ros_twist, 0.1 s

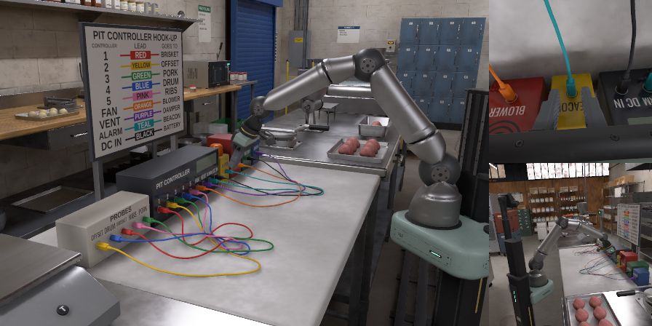R 531 -442 78, 30 -32 -90, 72 69 0, 27. Camera 1083 930 478, -38 -89 -26, -92 39 1

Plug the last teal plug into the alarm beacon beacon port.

twist: {linear: {x: -0.114, y: 0.117, z: 0.117}, angular: {x: 0.00, y: 0.00, z: 0.00}}
gripper: {position: 0.027}
